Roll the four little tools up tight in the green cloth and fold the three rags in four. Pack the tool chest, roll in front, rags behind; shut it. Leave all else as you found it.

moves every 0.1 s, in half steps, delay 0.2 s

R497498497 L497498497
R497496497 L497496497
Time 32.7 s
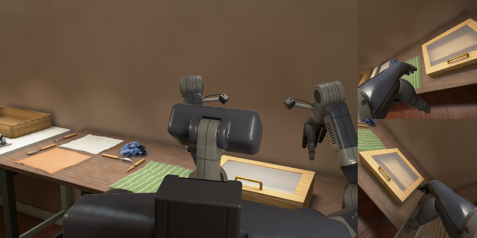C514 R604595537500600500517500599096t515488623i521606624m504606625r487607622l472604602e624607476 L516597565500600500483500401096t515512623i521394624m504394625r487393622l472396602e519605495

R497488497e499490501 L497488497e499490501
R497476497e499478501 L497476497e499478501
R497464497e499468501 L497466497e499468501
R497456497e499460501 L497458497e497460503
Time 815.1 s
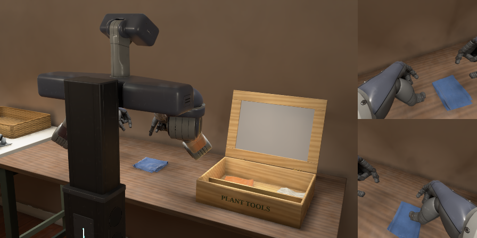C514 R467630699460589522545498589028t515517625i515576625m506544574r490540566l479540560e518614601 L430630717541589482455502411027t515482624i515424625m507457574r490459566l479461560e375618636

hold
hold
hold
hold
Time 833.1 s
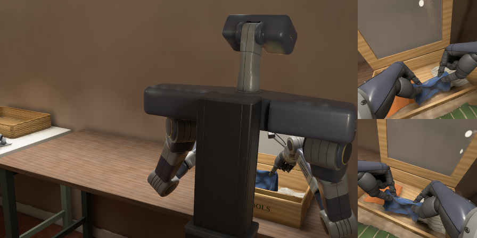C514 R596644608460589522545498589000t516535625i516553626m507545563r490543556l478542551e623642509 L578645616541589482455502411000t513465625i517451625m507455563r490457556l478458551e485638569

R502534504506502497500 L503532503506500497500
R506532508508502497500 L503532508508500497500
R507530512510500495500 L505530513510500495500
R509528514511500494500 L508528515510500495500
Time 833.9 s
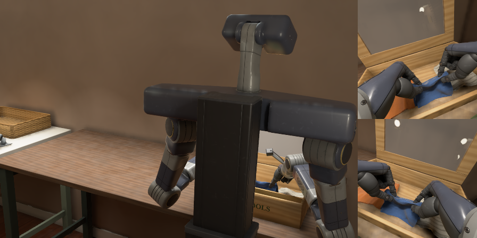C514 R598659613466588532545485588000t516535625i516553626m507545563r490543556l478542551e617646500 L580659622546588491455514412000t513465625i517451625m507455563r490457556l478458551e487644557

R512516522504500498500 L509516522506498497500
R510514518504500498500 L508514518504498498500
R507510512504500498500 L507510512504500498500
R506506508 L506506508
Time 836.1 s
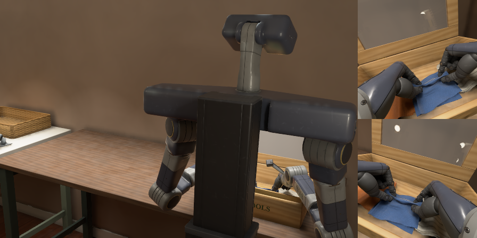C514 R600668617468587538544479587000t517535625i516553626m507545563r490543556l478542551e615647498 L583668626549587496456521413000t513465625i517450625m507455563r490457556l478458551e488645555

hold
hold
R501500499496500502500t500517494i503481493m500500501r500499501l500500501 L501500499497500503500t504480493i503515493m500500501r500500501
R503500500493500502500t499503498i501497498m500499505r500498504l500500503 L500500500494500503500t503495497i500499499m500501505r500500503l500500502
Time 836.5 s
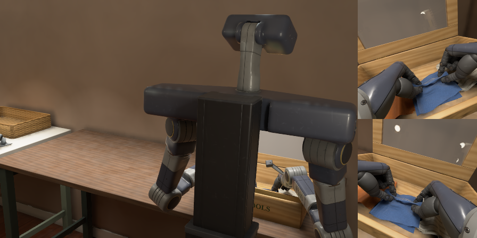C514 R600668617468587538544479587000t517535625i516554626m507545563r490543556l478542551e615647498 L582668625549587496456521413000t513465625i517450625m507455563r490457556l478458551e488645554

R501500501492500503500t498487500i497518501m500499509r500498507l501498506 L501502501494500503500t502512499i498481501m500499507r500502508l501503505
R500498503493500504500t498482500i496522500m500501508r500498508l501497507 L501500501494500503500t502518500i498477501m500501509r500501506l501503507
R501498501494500503500t499481500i497522498m500500506 L501498501493500504500t501520500i499477500r500501503
R500498500494500503500t500490500i499510498r500499503 L500498500492500503500t501510500i500488499r500500502l500500504
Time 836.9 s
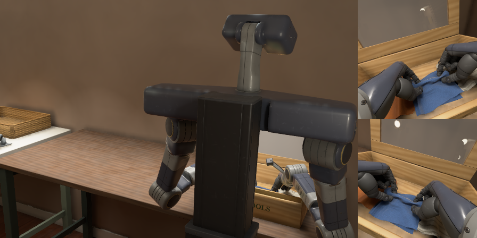C514 R600668617466588533544484588008t516530624i517562627m507544569r490541561l479540555e616646500 L583668626547588493456517412006t515469624i516441626m507455569r490459561l478460555e488645556

R500500500494500503500t500497500i499503499m500499502r500500502l500500502 L500498500494500503500m500500502r500500502l500500502
R501498501494500503500l500500501 L500500500494500503500r500500502
R501498501493500504500i500499500 L501498501494500503500t500499500r500500502
R500500500493500504500 L501498501494500503500
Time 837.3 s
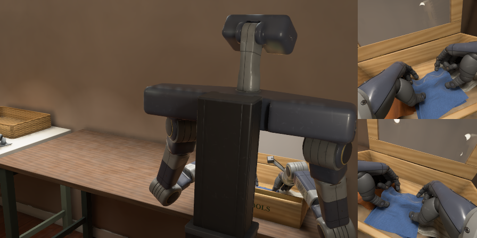C514 R601668617464588529545489589029t515517624i515577625m507544574r490540566l479539559e618645502 L583668626544589488455511411028t515483624i515424625m507457574r490459564l478461560e488643560

R500500500493500502500 L501500501492500503500r500501501
R503500500493500502500 L500500500492500503500
R501498501493500504500 L500498500494500503500
R500498500493500504500 L501498501494500503500
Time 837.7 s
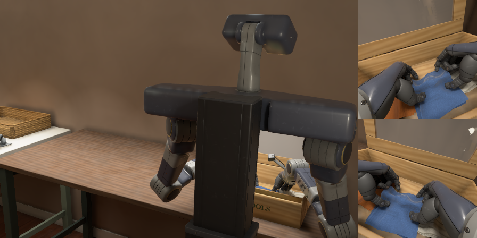C514 R601669618462589525545495589028t515517625i515576625m507543574r490540566l479539560e620644505 L583669627542589483455505411027t516482624i515423625m507456575r490460566l478461560e488642564

R500500500494500503500 L501500501494500503500
R501500501494500503500 L500500500494500503500
hold
L501498499
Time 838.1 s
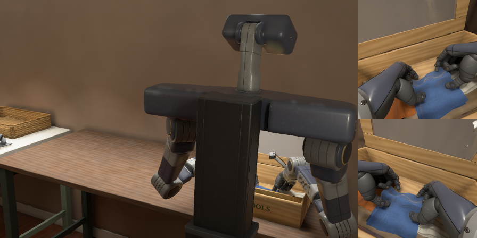C514 R601669618459589520545500589028t515517625i515576625m507543574r490540566l479539560e622643508 L583669627540589479455500411027t516482624i515423625m507456575r490460566l478461560e488640568

hold
L500498497500500500500
hold
R500498497497500500500 L500496497497500500500
R500496497496500502500 L500492497496500502500
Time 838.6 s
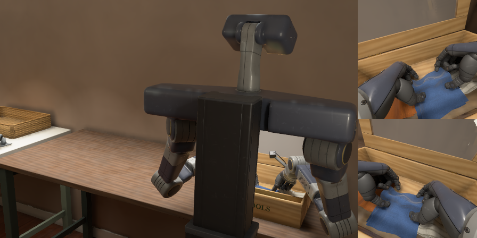C514 R601669618458589519545502589028t515517625i515576625m507543574r490540566l479539560e622642508 L583669627540589479455499411027t516482624i515423625m507456575r490460566l478461560e489639569

R501492499494500503500 L500486497494500503500
R501490499493500504500 L500484497493500504500
R499488499490500505500 L500482497490500505500e500482530
R497490497490500505500 L498484496489500506500
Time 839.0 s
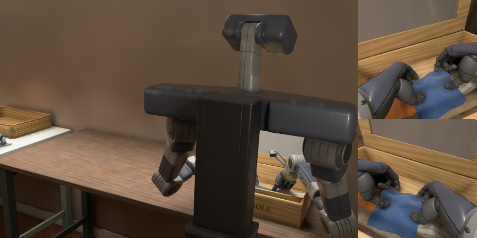C514 R601668618457589517545505589028t515517625i515576625m507543574r490540566l479539560e623641510 L583667627539589476455495411027t516482624i515423625m507456575r490460566l478461560e489638571

R499492499490500505500 L496486493489500506500
R500494497490500505500 L495488490489500506500
R500492497490500505500 L497492489489500506500
R500496497490500505500 L497496489487500505500
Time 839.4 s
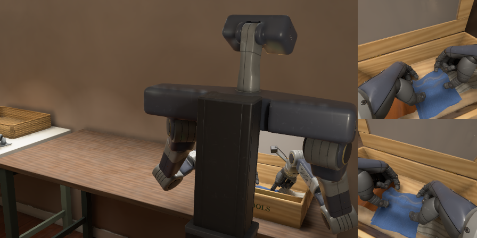C514 R601666618454588510545513589028t515517625i515576625m507543574r490540566l479539560e625639513 L583664626535588469455487411027t516482624i515423625m507456575r490460566l479461560e489635576

R500500497492500503500 L497504492492500503500
R498502496493500504500 L497510494
R500506497 L498514496
R500508497 L497516497500500500500
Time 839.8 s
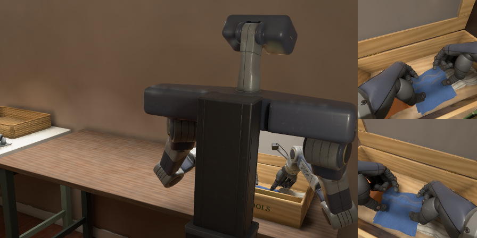C514 R601666617451587504544520587028t515517625i515576625m507543574r490540566l479539560e626637516 L582664624532587462456478413027t516482624i515423625m507456575r490460566l479461560e490634578

R500510497 L499516499
R500510497 L500514497
R500508497 L500510497
L500506497
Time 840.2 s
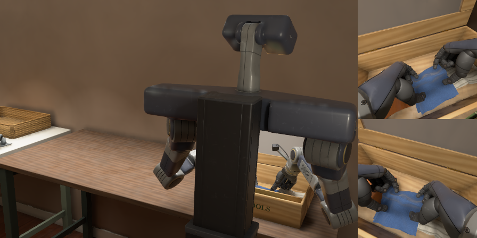C514 R601667617450587503544522587028t515517625i515576625m507543574r490540566l479539560e626637516 L582667624532587462456478413027t516482624i515423625m507456575r490460566l479461560e490635577

R500504497 Li499500501
hold
hold
R499502499 L500504497i499499500
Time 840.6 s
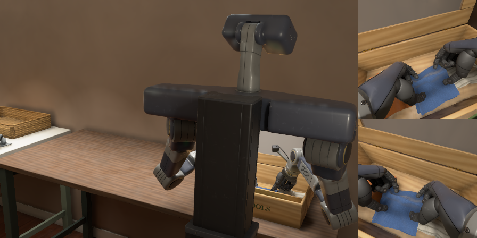C514 R601668617450587503544522587028t515517625i515576625m507543574r490540566l479539560e626638516 L582668624532587462456478413027t516482624i516424625m507456575r490460566l479461560e490635576

Ri500501501 Li499498500
R500502500 L501504499
R501502501 L501504501
R502502504 L503504506i500497500
R503502506501500499500i499503500e509492508 L505504510
R503502508i499504500 L506502511500500500500i499495500
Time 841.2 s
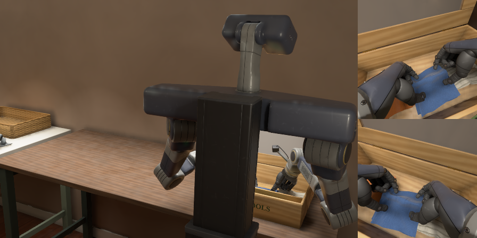C514 R601668618450587503544522587027t515517625i516574626m507543574r490540566l479539560e626638516 L582668624532587462456478413026t516482624i515426625m507456575r490460566l479461560e490635576

R506502508i499505500 L506502511i499494500
R503502508 L506502511501500501500
R503502508i499505500 L506502511503500500500i499494501
R506502508501500499500i499506500 L506502511
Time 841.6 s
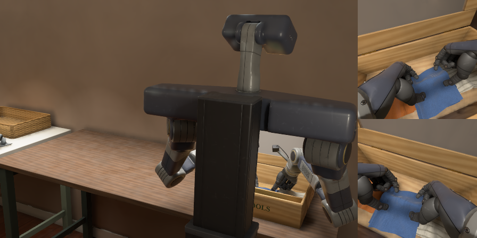C514 R602669619451587504544521587027t515517625i515574625m507543574r490540566l479539560e627636518 L583668626532587462456479413026t516482624i515426625m507456575r490460566l479461560e491634578

R506502508 L506502511
R506502508 L506502511
R506502508500500500500 L506502511500500500500
R504502507501500499500i499505501 L505502510
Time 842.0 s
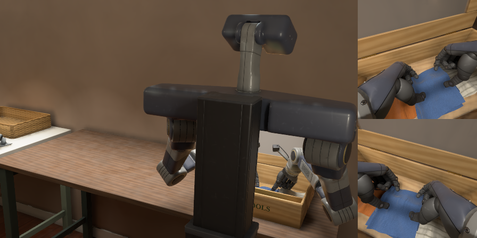C514 R603669621451587505544520588028t515517625i515576625m507543574r490540566l479539560e627635519 L584668629532587464456480413027t516482624i515424626m507456575r490460566l479461560e493633580

R503502506 L503500508503500500500
R502502504 L502500507
Ri499504500 L502500504i500499500
R501502501 L501500501i500500499
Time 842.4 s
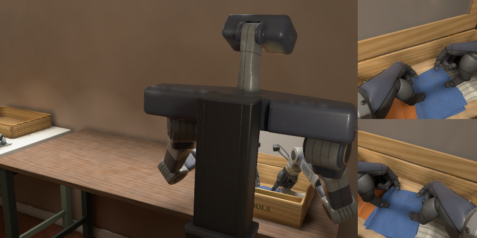C514 R604668623452588506544519588028t515517625i515577626m507543574r490540566l479539560e628635520 L586669632532588464456481412028t516482624i515421626m507456575r490460566l479461560e494632581

hold
Li500500499
Li500501500
R500500497500500500500 L500496497
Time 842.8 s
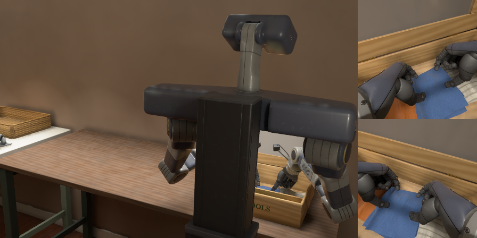C514 R604668624452588505544519588028t515517625i515576625m507543574r490540566l479539560e628634521 L586669632532588465456481412028t515482624i515422625m507456575r490460566l479461560e494631582

R498494496 L498486496501500499500e493496504
R497484494503500500500 L497474494506500497500i500501500e489496503
R497470492506500497500i500501500 L491460492508500497500
R497462489507500496500i501498500 L487450488508500497500
R497458486507500496500i501496500 L478444488508500497500
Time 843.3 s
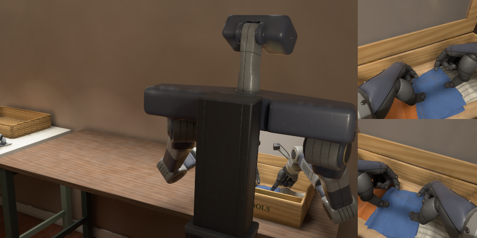C514 R604666623452588507544517588030t515517625i514580626m507543574r490540566l479539560e628635520 L586665632534588467455484412027t515482624i515423625m507456575r490460566l479461560e493631582

R497456486505500494500 L471442490510500498500
R497456483505500494500 L467442491510500498500
R495456482504500493500 L467442491508500500500
R495456482504500493500 L467444491508500500500e476490502
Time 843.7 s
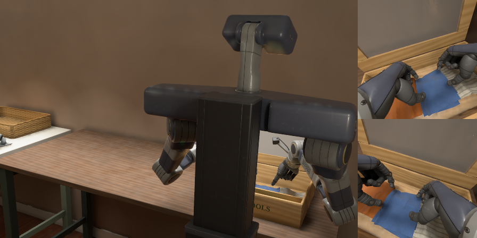C514 R603657621456589511545511589028t515517625i515577626m507543574r490540566l479539560e628635518 L580653630535590473455491411027t515482624i515423625m507456575r490460566l479461560e489632580

R495454482504500493500 L466444490511502500500
R495456482504498493500 L461450489510502501500
R495456482504498493500 L457454490510500501500
R495456482504500493500 L452462490509500503500
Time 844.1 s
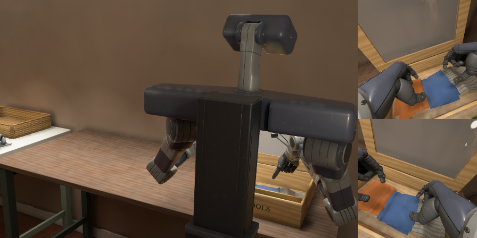C514 R602648617461591514545506589028t515517625i515576626m507543574r490540566l479539560e629635518 L573641629536591480455498411027t515482624i515423625m507456575r490460566l479461560e483631579

R494456480504500493500e513490507 L446468490507500504500
R492456482504500493500 L443472491507500504500
R492458482501500490500 L442474489507500504500
R489458479498500490500 L442474489507500504500e468496481
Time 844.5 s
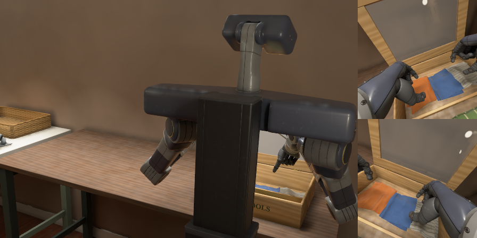C514 R601640614466592516545501589028t515517625i515576626m507543574r490540566l479539560e630634519 L563634628534593486455503411027t515482624i515423625m507456575r490460566l479461560e478631577

R489456479498500490500 L440474491509500505500
R491458480498500487500 L440474491509500505500
R488458481498500487500 L440474488507500504500
R488458481497500489500 L442474489507500504500
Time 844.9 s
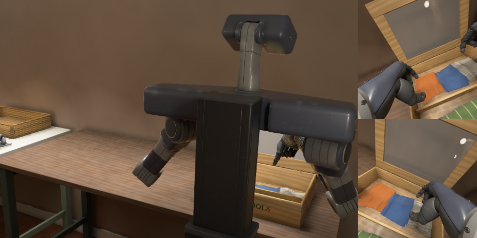C514 R600629610474595516546497589028t515517625i515576626m507543574r490540566l479539560e632630523 L548628626531595493455508411027t515482624i515423625m507456575r490460566l479461560e471630572

R489458479497500489500 L442476489509500505500
R489458479498500487500 L442474489507500507500
R489458479498500487500 L442474489507500504500e471490484
R489458479497500489500 L440474491507498504500e471492481
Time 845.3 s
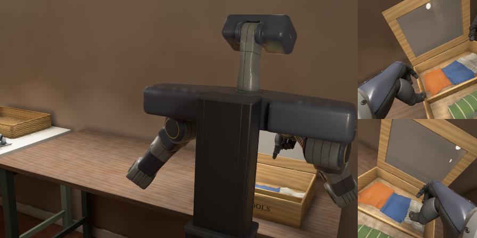C514 R597621606483597514545495589028t515517625i515576626m507543574r490540566l479539560e633625529 L535623625528596499455512411027t515482624i515423625m507456575r490460566l479461560e466631567

R488458481497500489500 L442474489509498505500e477492478
R490462482498500490500 L449476490509500505500
R492468485498500490500 L456480492507500504500
R495476487498500493500 L466486493
